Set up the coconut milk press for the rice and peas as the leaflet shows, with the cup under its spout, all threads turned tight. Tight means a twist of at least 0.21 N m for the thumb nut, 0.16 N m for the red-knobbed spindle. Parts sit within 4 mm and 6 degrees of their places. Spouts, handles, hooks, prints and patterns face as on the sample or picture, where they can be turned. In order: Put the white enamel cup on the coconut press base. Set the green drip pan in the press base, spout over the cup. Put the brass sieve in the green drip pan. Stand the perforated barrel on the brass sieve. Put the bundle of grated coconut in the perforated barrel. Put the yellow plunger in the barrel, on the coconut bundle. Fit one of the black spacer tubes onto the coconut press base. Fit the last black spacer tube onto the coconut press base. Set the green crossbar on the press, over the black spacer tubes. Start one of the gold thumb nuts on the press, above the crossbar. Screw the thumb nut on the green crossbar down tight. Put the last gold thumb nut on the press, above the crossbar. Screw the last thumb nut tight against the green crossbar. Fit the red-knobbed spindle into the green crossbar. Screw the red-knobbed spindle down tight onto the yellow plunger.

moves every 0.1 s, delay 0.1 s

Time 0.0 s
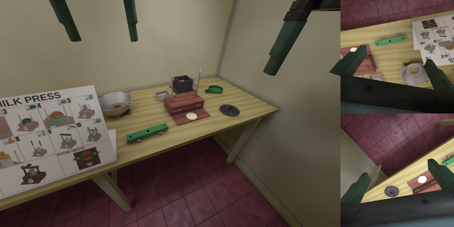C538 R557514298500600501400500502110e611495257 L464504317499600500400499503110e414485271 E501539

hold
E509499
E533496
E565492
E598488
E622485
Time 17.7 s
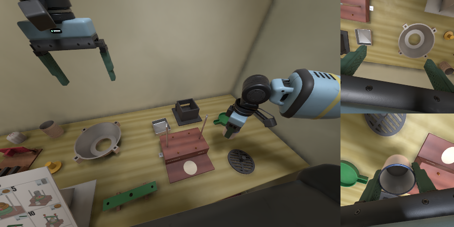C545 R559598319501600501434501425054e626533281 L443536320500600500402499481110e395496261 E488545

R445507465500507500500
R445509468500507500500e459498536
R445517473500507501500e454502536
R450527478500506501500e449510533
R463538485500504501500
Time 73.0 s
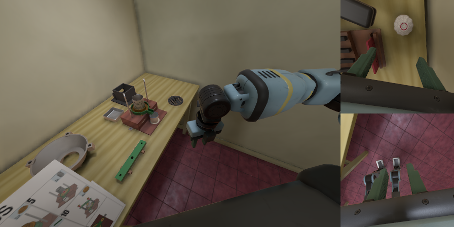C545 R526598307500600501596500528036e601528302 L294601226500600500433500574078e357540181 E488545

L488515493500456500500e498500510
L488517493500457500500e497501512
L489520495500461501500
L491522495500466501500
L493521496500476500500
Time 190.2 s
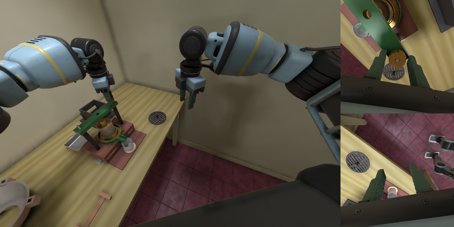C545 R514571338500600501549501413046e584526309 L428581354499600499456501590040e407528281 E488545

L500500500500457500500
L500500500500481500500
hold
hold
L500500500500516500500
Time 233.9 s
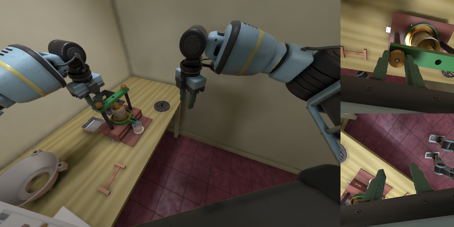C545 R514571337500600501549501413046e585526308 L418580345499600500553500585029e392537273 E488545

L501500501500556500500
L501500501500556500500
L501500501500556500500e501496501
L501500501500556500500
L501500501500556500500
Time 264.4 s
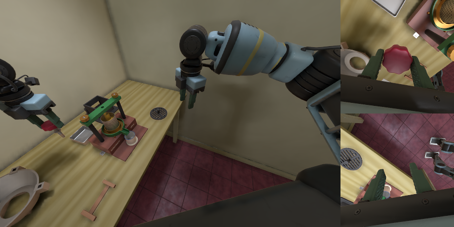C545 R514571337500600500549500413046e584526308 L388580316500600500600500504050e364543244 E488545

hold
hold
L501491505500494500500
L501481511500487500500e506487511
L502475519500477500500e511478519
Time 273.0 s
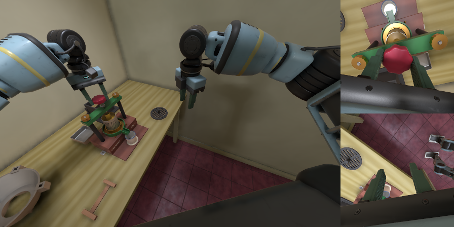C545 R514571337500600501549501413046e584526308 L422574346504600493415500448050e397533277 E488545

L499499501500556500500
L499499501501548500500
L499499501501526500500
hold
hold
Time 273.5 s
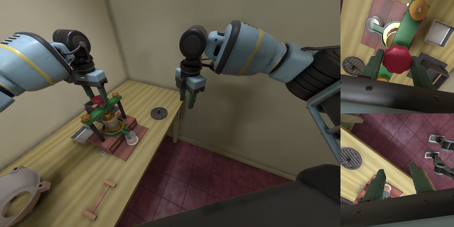C545 R514571337500600501549501413046e584526308 L422574346498600492402500522050e399532278 E488545

L500500500500500500500
hold
hold
hold
L500500500500500500511
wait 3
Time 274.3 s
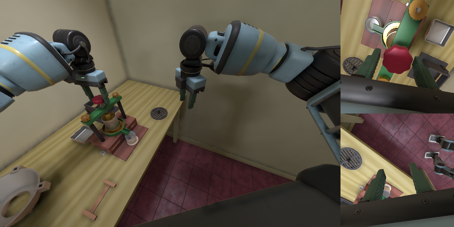C545 R514571337500600501549501413046e584526308 L422574346498600492402500522061e399532278 E488545

L500500500500499500500
L499500500500485500500
L499499501500463500500
L499499501500450500500
L500500500500446500500
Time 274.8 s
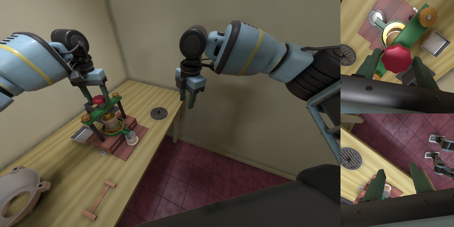C545 R514571337500600501549501413046e584526308 L421574346501600492401500485061e399532277 E488545

L500501499500445500500
L500500499500444500500
L499500499500444500500
L500500500500445500500
L500500500500446500500
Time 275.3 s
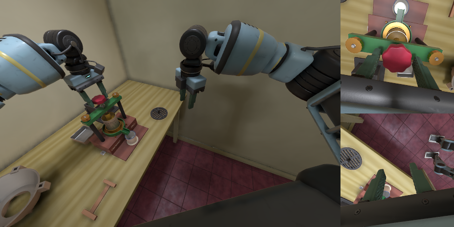C545 R514571337500600501549501413046e584526308 L421574346507600497464500407061e395534275 E488545

L500500499500447500500
L500500499500447500500
L500500500501446500500
L500500500501447500500
L501500500500447500500
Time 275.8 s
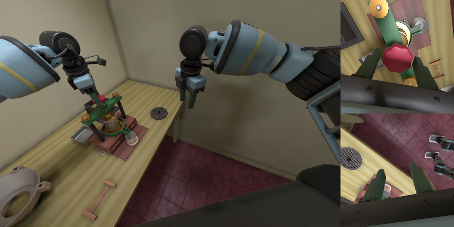C545 R514571337500600501549501413046e584526308 L421574346506600504552501415061e391535273 E488545

L501500500500447500500
L501500500500446500500
L500500499500445500500
L500500500500444500500
L500500500500444500500e505495503
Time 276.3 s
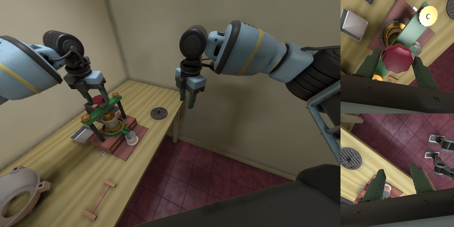C545 R514571337500600501549501413046e584526308 L422574345498600507599501512061e390535272 E488545

L501500500500444500500
L501499501500443500500
L501500501500442500500
L500500500501441500500
L500500500501441500500
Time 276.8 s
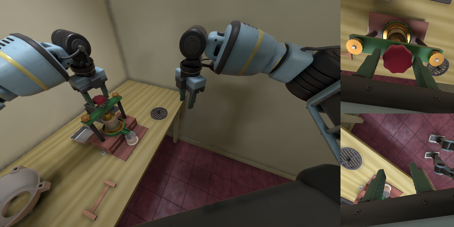C545 R514571337500600501549501413046e584526308 L422574346492600502536501593061e394533275 E488545

L500500500500441500500
L500500501500441500500
L500500501500442500500
L500500501500449500483
L500500500500471500500
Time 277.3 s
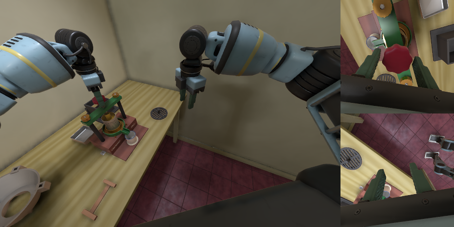C545 R514571337500600501549501413046e584526308 L422574346494600495432500574060e399534277 E488545

L500500500500491500500
hold
L499500500500508500500
L500500500500530500493
L500500499500550500504
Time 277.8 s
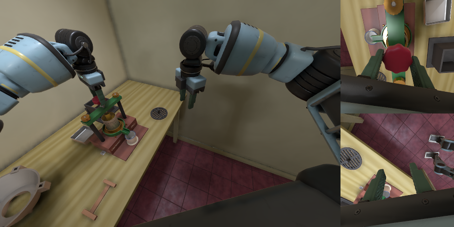C545 R514571337500600501549501413046e584526308 L422574346494600494428500570051e399534278 E488545

L500500499500557500500
L499500499500558500500
L499500499500558500500
L499500499500558500500
L499500499500559500500
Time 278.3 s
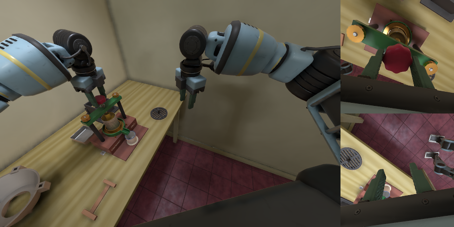C545 R514571337500600501549501413046e584526308 L422574346492600502528500596051e395534276 E488545

L499500499500558500500
L499500499500557500500
L499500499500556500500
L499500500500555500500
L499500500500555500500
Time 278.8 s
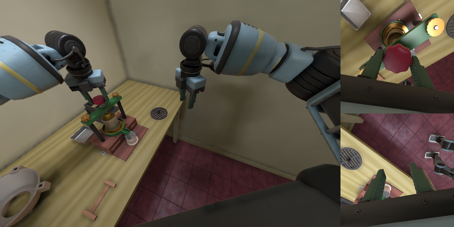C545 R514571337500600501549501413046e584526308 L422574346498600508598500519051e391534273 E488545

L499500500500555501500
L499500500500554501500
L499500500500553500500
L499500500500553500500
L499500500500553501500
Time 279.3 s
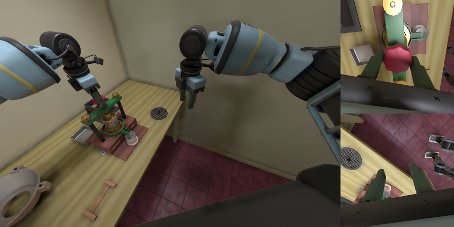C545 R514571337500600501549501413046e584526308 L421574346506600505567500426051e390535272 E488545

L499500500500553501500
L499500500500553500500
L499500500500553500500
L499500500500553500500
L499500500500554500500
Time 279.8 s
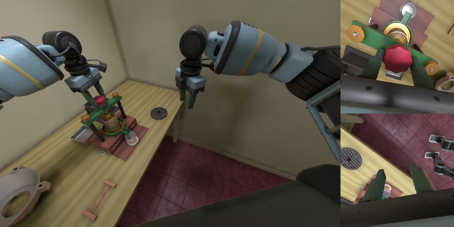C545 R514571337500600501549501413046e584526308 L421574346507600498472500404051e393535275 E488545

L500500500500555500500
L500500500500556500500
L500500500500553500500
L500500500500540500500
L499500500500527500500
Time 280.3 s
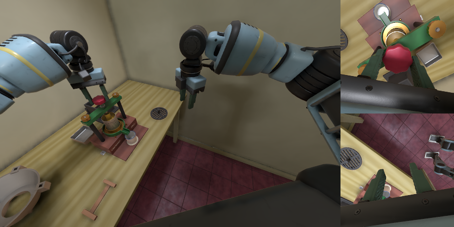C545 R514571337500600501549501413046e584526308 L422575346502600492404500472051e398533277 E488545

L499500500500521500500
L499500500500519500500
L499500500500518500500
L500500500500518500500
L499500500500512500500
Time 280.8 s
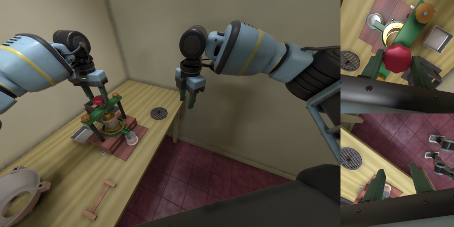C545 R514571337500600501549501413046e584526308 L422575346499600492401500511051e399533278 E488545

hold
hold
L499500500500499500511
hold
hold
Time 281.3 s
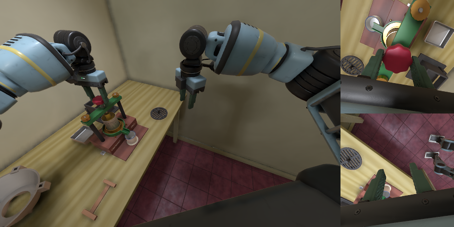C545 R514571337500600501549501413046e584526308 L422575346498600492402500518057e399533278 E488545

hold
L501500500500497500500
L500500500500478500500
L500500500500455500500
L499500500501445500500
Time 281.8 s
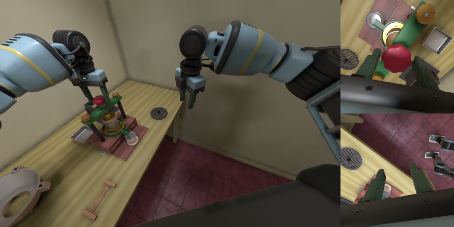C545 R514571337500600501549501413046e584526308 L421575346500600492400500494062e399533278 E488545

L499500499501444500500
L500500499500444500500
L500500500500444500500e491499494
L500500500500445500500
L500500499500446499500
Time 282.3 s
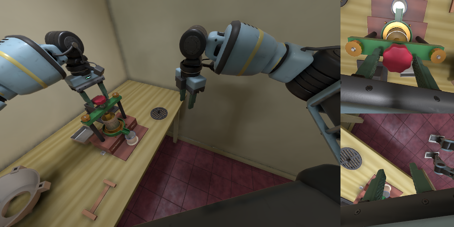C545 R514571337500600501549500413046e584526308 L421575346506600497458500409062e395534275 E488545

L500500499500446499500
L500500500500447500500
L500500500500447500500
L500500499500447500500
L500500499500447500500
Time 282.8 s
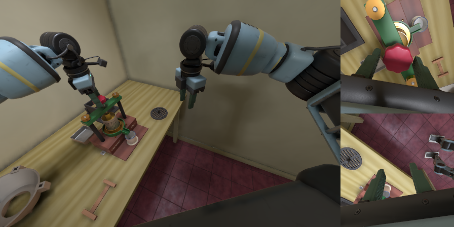C545 R514571337500600501549501413046e584526308 L421575346506600504555500417062e391535273 E488545

L500500500500446500500
L501500500500446500500
L501500500500446500500
L501500500500445500500
L501500500500444500500
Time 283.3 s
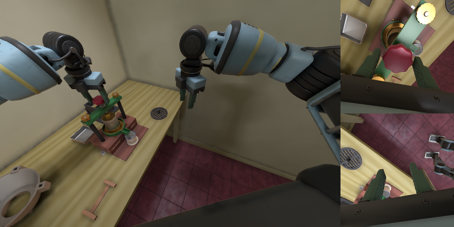C545 R514571337500600501549501413046e584526308 L422575345499600508600500504062e390535272 E488545

L501500500500444500500
L500500500500443500500
L500500501500442500500
L500500501500442500500
L501500501500442500500e510496506
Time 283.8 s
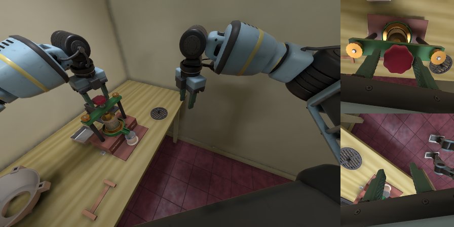C545 R514571337500600501549501413046e584526308 L422575346493600503542500591062e394534275 E488545

L500500500500441500500
L500499500500441500500
L500501501500442500500
L500500501500442500483
L500500500500459500500
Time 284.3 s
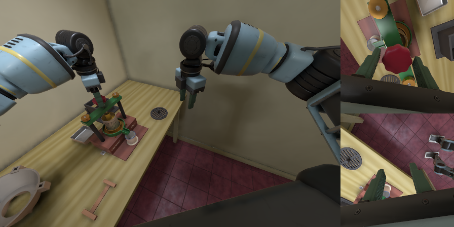C545 R514571337500600501549501413046e584526308 L422575346494600495437500578062e398534277 E488545

L500500500500483500500
hold
hold
hold
L499500500500501500500
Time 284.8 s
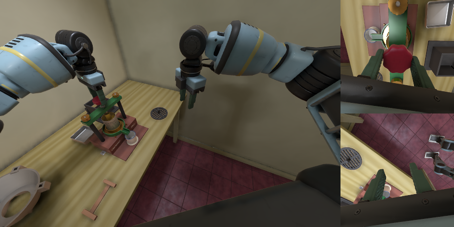C545 R514571337500600501549501413046e584526308 L422575346495600493419500559050e399534278 E488545

L500500500500518500493
L500500500500542500504
L500500499500555500500
L500500499500558500500
L500500499500559500500
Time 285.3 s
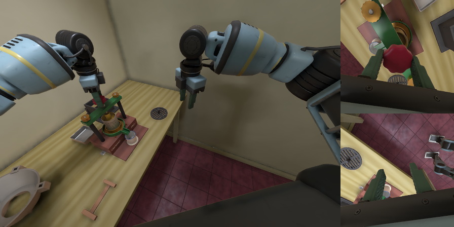C545 R514571337500600501549501413046e584526308 L422575346493600497471500596050e398534277 E488545

L500500499500559500500
L499500499500558500500
L499500499500558500500
L499500499500558500500
L499500499500557500500
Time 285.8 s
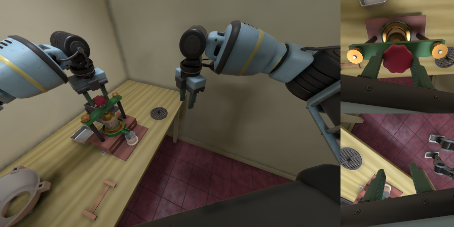C545 R514571337500600501549501413046e584526308 L422575346494600505573500568050e393534274 E488545

L499500499500556500500
L499500499500556500500
L499500499500555500500
L499500500500554500500
L499500500500553500500
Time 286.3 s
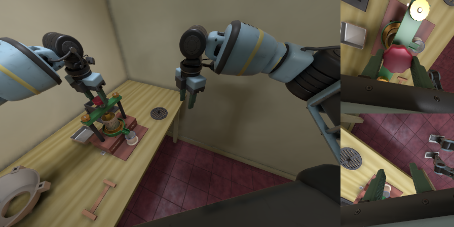C545 R514571337500600501549500413046e584526308 L422575346502600508595500469050e390535272 E488545

L499500500500553500500
L499500500500553500500
L499500500500553500500
L499500500500554501500
L499500500500554501500
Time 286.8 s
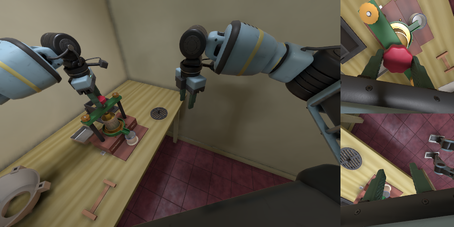C545 R514571337500600501549501413046e584526308 L421575346507600502524500403050e391535273 E488545

L499500500500553500500
L499500500500554500500
L499500500500555500500
L499500500500556500500
L500500500500500500500
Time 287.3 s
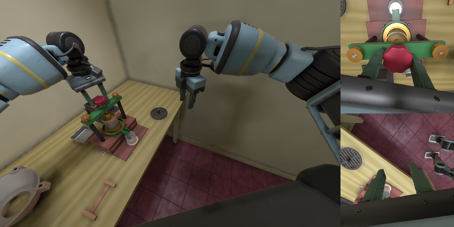C545 R514571337500600501549501413046e584526308 L421575346506600495429500429051e396534276 E488545

hold
hold
hold
hold
L500500499500503500500
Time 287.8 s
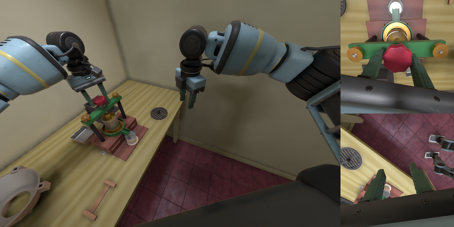C545 R514571337500600501549501413046e584526308 L421575346506600495437500423051e396534276 E488545

L501500499500521500500
L501500499500537500500
L501500499500528500500
hold
hold
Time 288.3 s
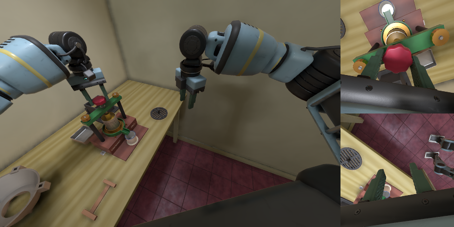C545 R514571337500600501549501413046e584526308 L422575346504600494414500449051e397534277 E488545

hold
L500500500500503500512
hold
hold
hold
L500500500
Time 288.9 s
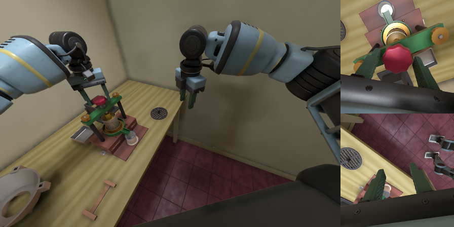C545 R514571337500600501549501413046e584526308 L422575346504600493413500451062e397534277 E488545

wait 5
L501500501
hold
L500500500
hold
L500498500
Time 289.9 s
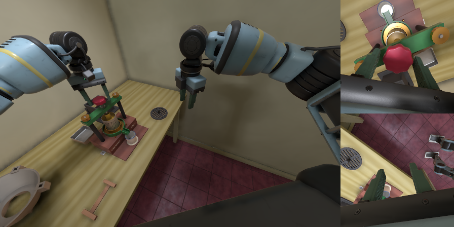C545 R514571337500600501549501413046e584526308 L422575346504600493412500452062e398534277 E488545

L500488500
L499475499
L493464496e501477498
L483460491e494468492
L464472483e477476481
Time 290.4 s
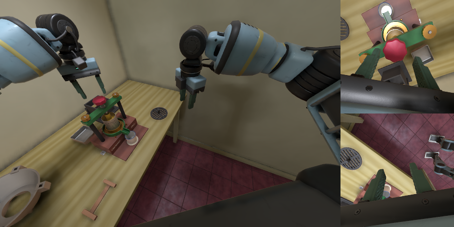C545 R514571337500600501549501413046e584526308 L419563345504600494412500452062e398529277 E488545

L449489477e465491475
L446498476
L453499479
L464500484
L476500489
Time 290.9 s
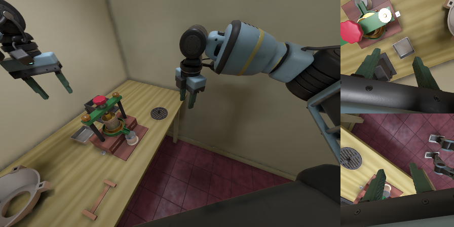C545 R514570337500600501549501413046e585526308 L394558334504600494413501452062e383522264 E488545

L488500494
L496500498
hold
hold
hold
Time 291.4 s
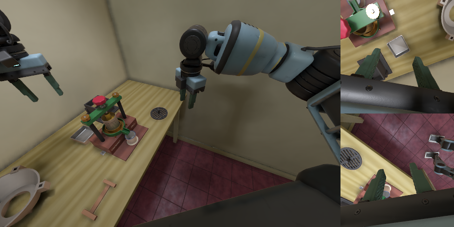C545 R514570337500600501549501413046e584526308 L389558332504600493412500452062e379523261 E488545

hold
hold
hold
hold
hold
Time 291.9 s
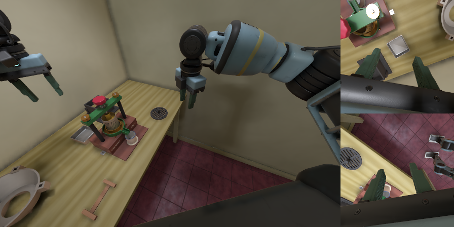C545 R514570337500600501549501413046e584526308 L389558332504600493412500452062e379523261 E488545

done
